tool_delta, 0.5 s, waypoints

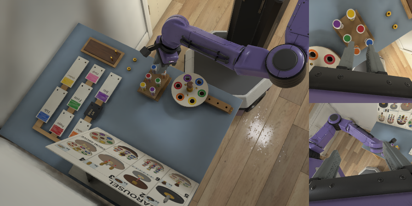R -31 554 668, 31 61 -72, -95 27 -18, 94. L -73 1035 527, -31 95 -9, -28 0 96, 29. Camera 1137, -8 93 35, 100 9 0

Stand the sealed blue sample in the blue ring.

R500500500 L516523514506510485500
